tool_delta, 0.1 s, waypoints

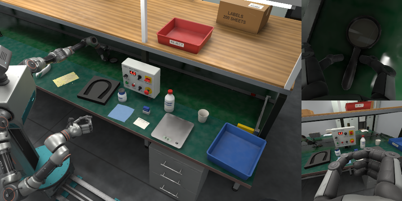R -353 1020 907, 62 7 78, 78 1 -62, 0, tips 0 0 145, 23 11 108, 0 11 108, -23 11 108. L -420 1328 1960, 53 85 6, -22 21 -95, 36, tips 0 27 129, 23 -100 132, 0 -26 130, -23 -100 132. Base. Camera 1339, 0 70 72, 100 1 0

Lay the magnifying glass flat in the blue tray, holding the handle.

R500500500t500500500i500500501m500501500r500500501 L528510517499501502488t500497500i500497497m500509500r500497497 B500500500
